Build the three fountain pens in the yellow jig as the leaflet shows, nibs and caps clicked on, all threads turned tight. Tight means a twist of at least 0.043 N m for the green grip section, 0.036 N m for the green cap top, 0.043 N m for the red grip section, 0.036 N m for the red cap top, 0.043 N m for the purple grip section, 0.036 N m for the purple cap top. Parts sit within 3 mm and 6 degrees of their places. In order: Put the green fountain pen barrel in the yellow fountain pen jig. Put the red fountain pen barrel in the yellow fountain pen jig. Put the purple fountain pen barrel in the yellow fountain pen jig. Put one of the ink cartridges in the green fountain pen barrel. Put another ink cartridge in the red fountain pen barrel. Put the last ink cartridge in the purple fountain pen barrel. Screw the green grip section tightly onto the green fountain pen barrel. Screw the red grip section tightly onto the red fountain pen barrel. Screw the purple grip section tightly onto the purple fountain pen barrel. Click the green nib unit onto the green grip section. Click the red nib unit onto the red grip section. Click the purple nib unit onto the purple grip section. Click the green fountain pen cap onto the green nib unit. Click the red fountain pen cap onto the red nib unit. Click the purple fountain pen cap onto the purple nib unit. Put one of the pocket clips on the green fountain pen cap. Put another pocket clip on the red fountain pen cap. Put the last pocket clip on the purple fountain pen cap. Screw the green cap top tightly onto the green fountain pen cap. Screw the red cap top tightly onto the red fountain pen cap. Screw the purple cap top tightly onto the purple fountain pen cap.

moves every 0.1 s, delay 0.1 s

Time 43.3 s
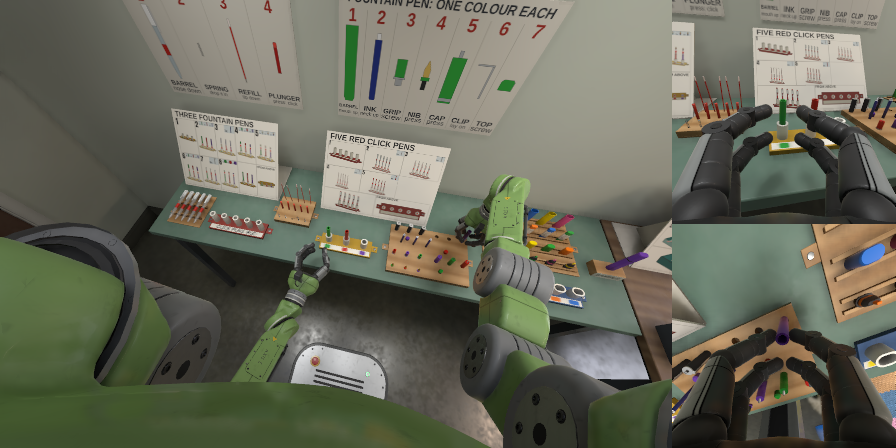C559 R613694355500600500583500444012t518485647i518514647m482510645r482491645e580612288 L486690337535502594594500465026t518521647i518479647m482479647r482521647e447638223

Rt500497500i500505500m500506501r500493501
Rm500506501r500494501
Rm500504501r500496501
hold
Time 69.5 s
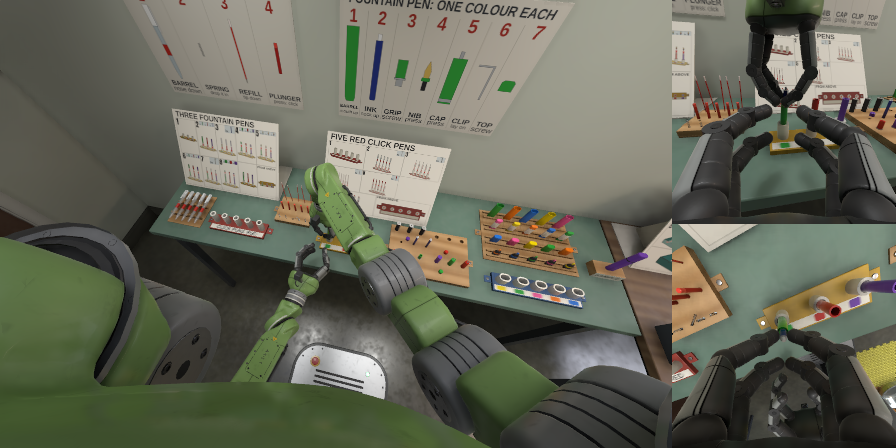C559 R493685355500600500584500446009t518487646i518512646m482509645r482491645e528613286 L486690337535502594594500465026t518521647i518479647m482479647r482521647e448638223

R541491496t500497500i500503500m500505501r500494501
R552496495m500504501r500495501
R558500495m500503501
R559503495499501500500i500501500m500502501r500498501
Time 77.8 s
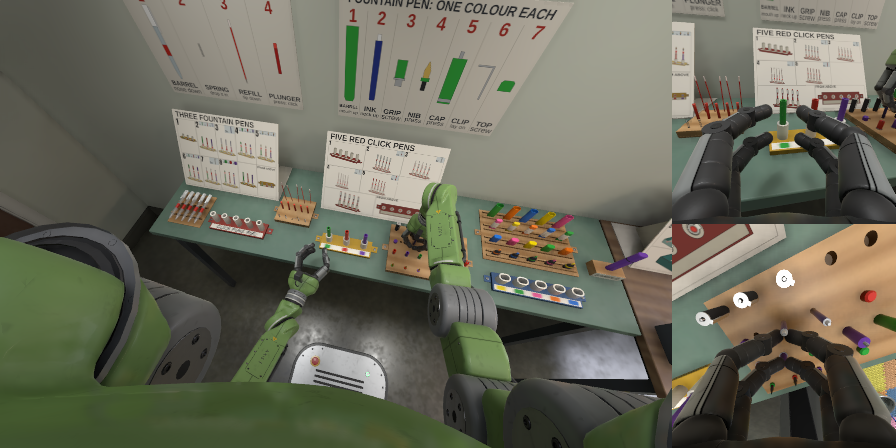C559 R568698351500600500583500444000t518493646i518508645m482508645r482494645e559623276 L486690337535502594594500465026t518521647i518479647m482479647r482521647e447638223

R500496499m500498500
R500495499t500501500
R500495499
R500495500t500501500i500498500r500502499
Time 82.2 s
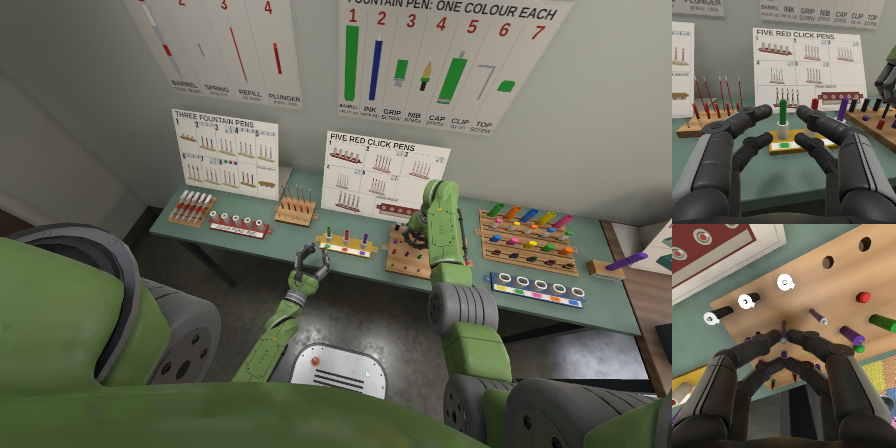C559 R569695352500600500583500444004t518490646i518510646m482507645r482494645e559622276 L486690337535502594594500465026t518521647i518479647m482479647r482521647e447638223

hold
hold
hold
R500492499
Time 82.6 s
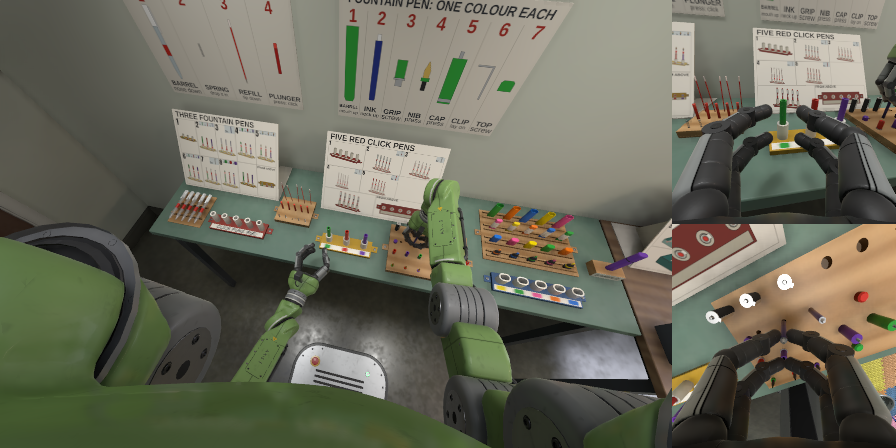C559 R569694352500600500583500444004t518490646i518510646m482507645r482494645e559622276 L486690337535502594594500465026t518521647i518479647m482479647r482521647e447638223

R498483499
R491474499
R481470500
R467471500
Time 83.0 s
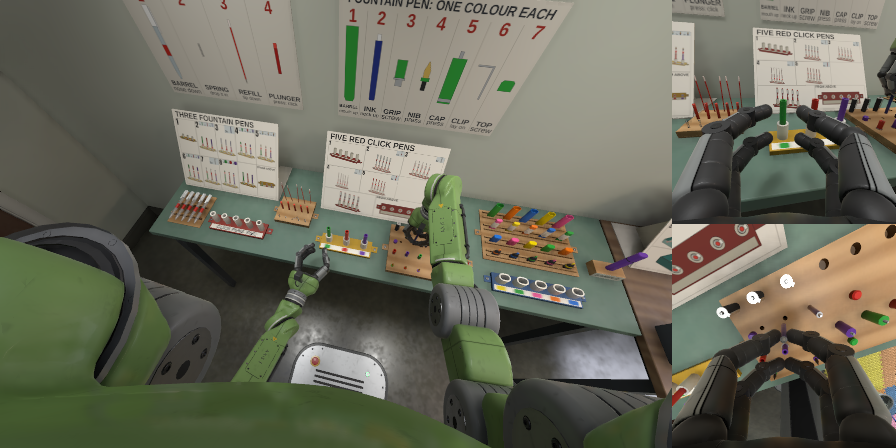C559 R566686352500600500583500444004t518490646i518510646m482507645r482494645e557619275 L486690337535502594594500465026t518521647i518479647m482479647r482521647e447638223

R455476501500500500500
R448482501
R447485501
R446485501
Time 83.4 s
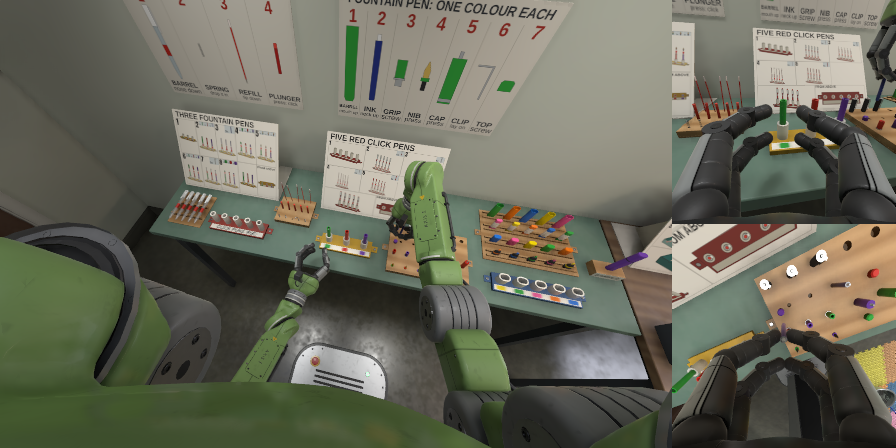C559 R547677352501600500583500444004t518490646i518510646m482507645r482494645e550617275 L486690337535502594594500465026t518521647i518479647m482479647r482521647e447638223

R447486501
R447486501
R448487501
R451491500
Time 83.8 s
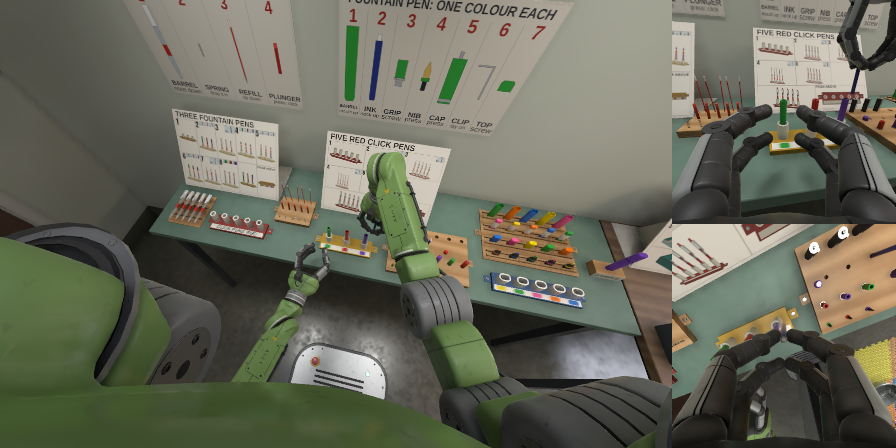C559 R524671352501600500583500444004t518490646i518510646m482507645r482494645e541614278 L486690337535502594594500465026t518521647i518479647m482479647r482521647e447638223

R458495500
R471502500
R483508500
R493507499
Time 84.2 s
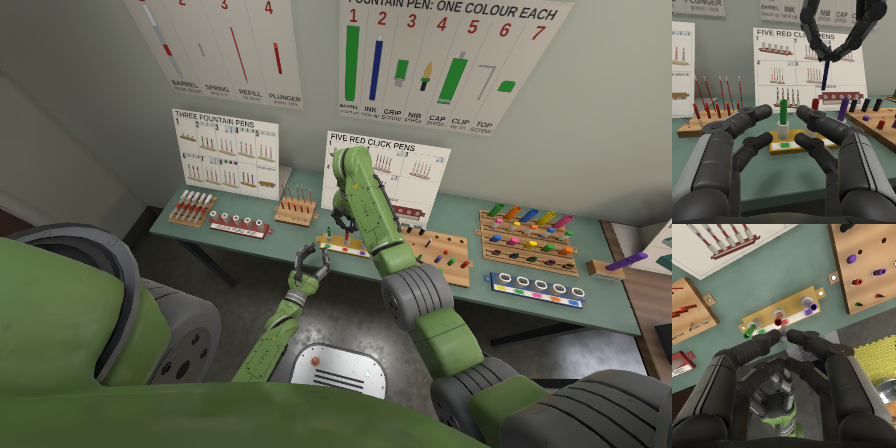C559 R509671352501600500583499444004t518490646i518510646m482507645r482494645e536613281 L486690337535502594594500465026t518521647i518479647m482479647r482521647e448638223

R499503499
R501501499
hold
hold
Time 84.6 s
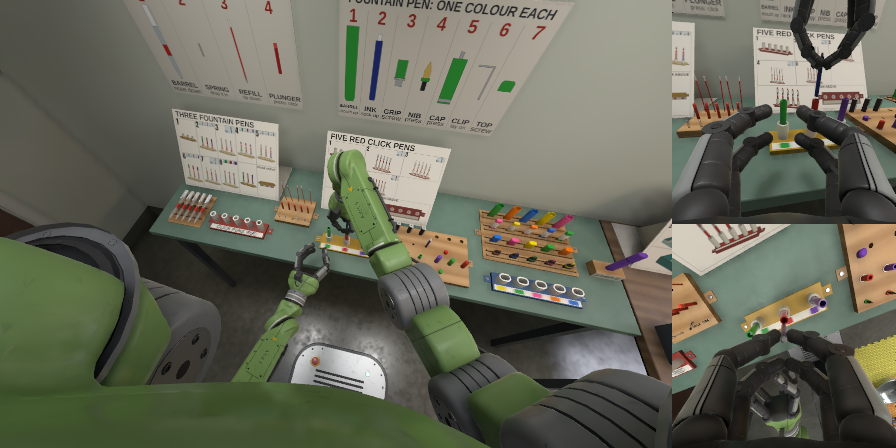C559 R507673352500600500583500444004t518490646i518510646m482507645r482494645e535613281 L486690337535502594594500465026t518521647i518479647m482479647r482521647e447638223

hold
hold
hold
R501499498
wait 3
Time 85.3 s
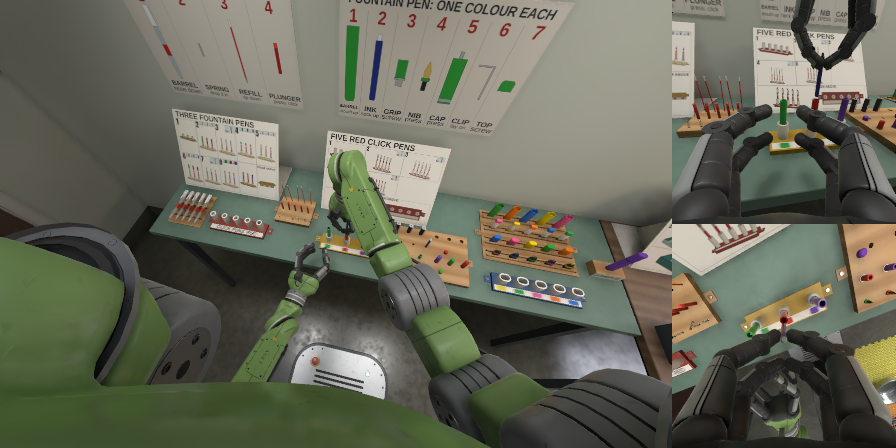C559 R507672352500600500583500444004t518490646i518510646m482507645r482494645e535614281 L486690337535502594594500465026t518521647i518479647m482479647r482521647e447638223

R503502501
R504504502
R503505501
R501505500
hold
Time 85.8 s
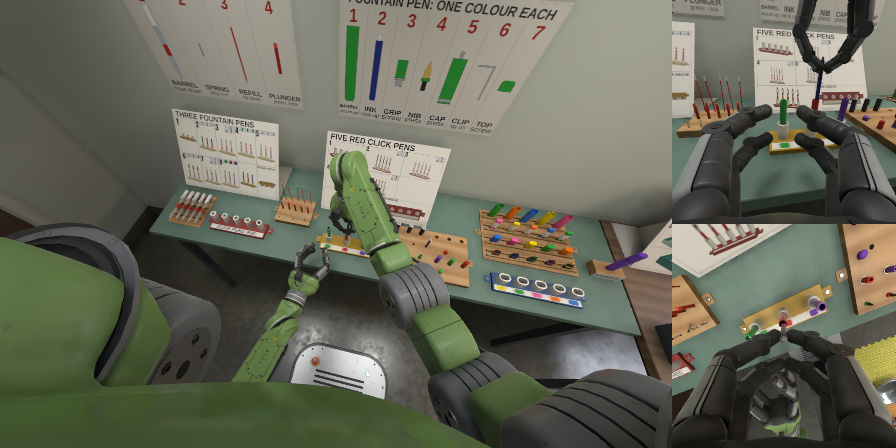C559 R508674353500600500583500444004t518490646i518510646m482507645r482494645e536614281 L486691337535502594594500465026t518521647i518479647m482479647r482521647e447638223

hold
hold
hold
R501500499
R501503499
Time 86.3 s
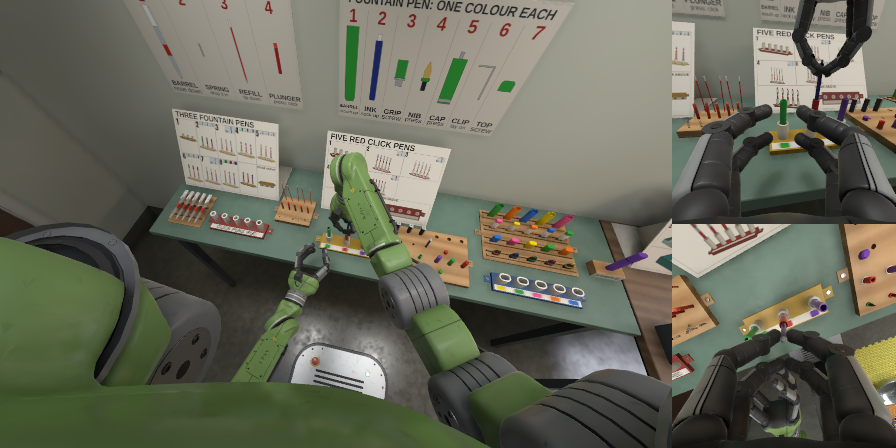C559 R508675353500600500583500444004t518490646i518510646m482507645r482494645e536614281 L486690337535502594594500465026t518521647i518479647m482479647r482521647e447638223

R500509498
R499515498
R499520497
R500521497
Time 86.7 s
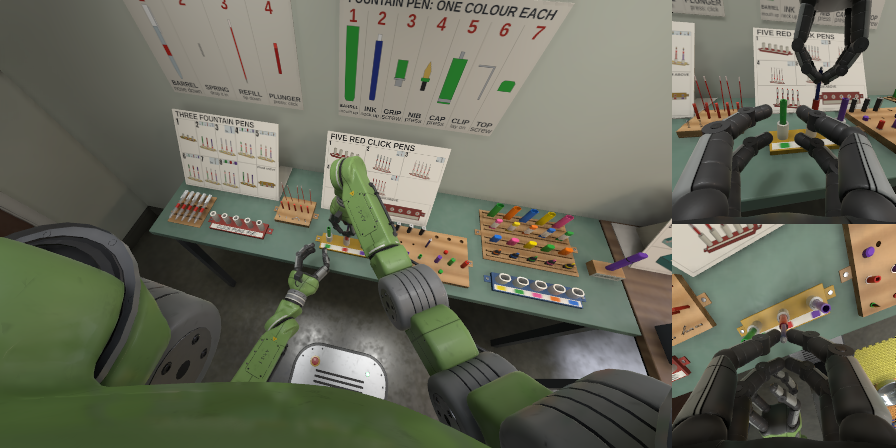C559 R508680353500600500583500444004t518490646i518510646m482507645r482494645e535617281 L486690337535502594594500465026t518521647i518479647m482479647r482521647e447638223

R500518498t500504498i500495498
R500511499
R500504499
hold
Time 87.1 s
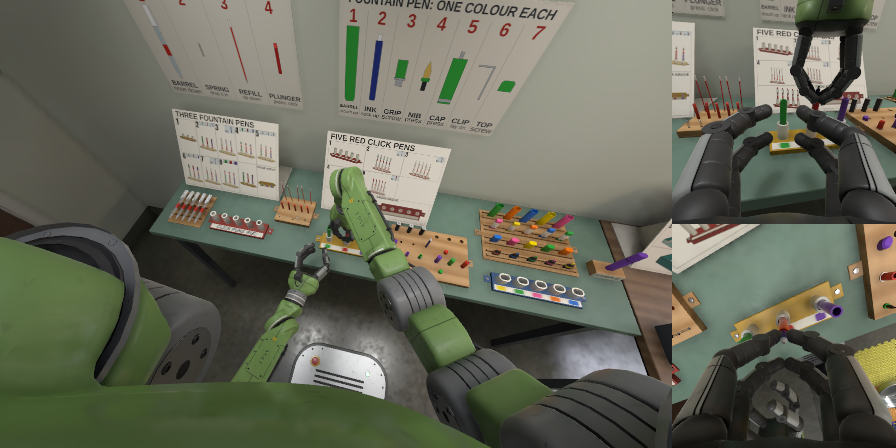C559 R508687352500600500583500444004t518490646i518510646m482507645r482494645e535618281 L486690337535502594594500465026t518521647i518479647m482479647r482521647e447638223

hold
R501499498500499500500t500503499i500496499r500501500
R501499498500498500500t500501500i500499500m500499500
Rt500499500i500501500m500501500r500499500
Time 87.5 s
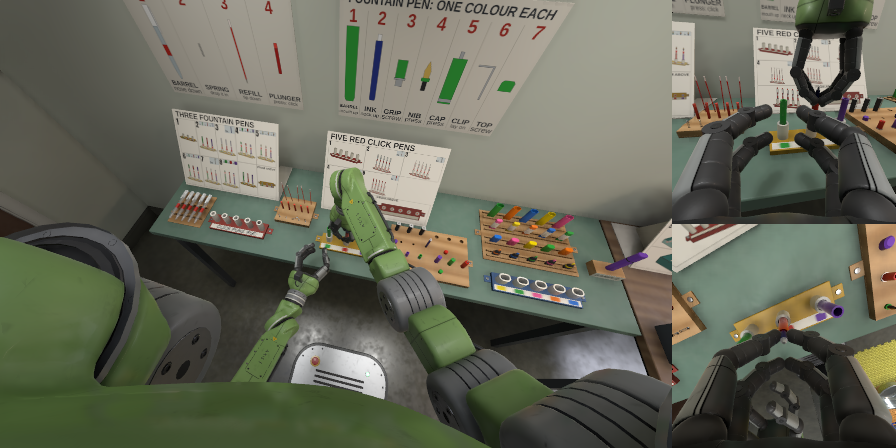C559 R508687352500600500584500445004t518490646i518510646m482507645r482493645e535619281 L486690337535502594594500465026t518521647i518479647m482479647r482521647e447638223

R501498499t500499500i500501500m500502500r500499500
R504493499t500498500i500502500m500502500r500498500
R510488499t500497500i500502500m500503500r500497500
R523487497i500503500m500503500r500496500e511496494 Le500501500
